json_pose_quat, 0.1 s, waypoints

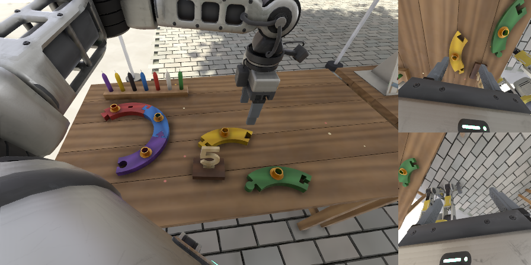R 306 -352 287, 0 0 -100, 0 -100 0, 110. L 450 103 158, 0 0 -100, -84 -54 0, 72. Base. Head 31 50. Camera 106 40 457, 55 33 -77, 52 -85 0
{"right": {"position": [0.306, -0.352, 0.287], "rotation": [0.000, -1.000, 0.001, 0.000], "gripper": 0.110}, "left": {"position": [0.450, 0.103, 0.158], "rotation": [0.000, -0.876, 0.482, 0.000], "gripper": 0.072}, "base": [0.000, 0.000, 0.000], "head": [0.547, 0.878]}

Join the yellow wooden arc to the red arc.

{"left": {"position": [0.457, 0.131, 0.108], "rotation": [-0.001, -0.877, 0.481, 0.000]}, "head": [0.552, 0.880]}
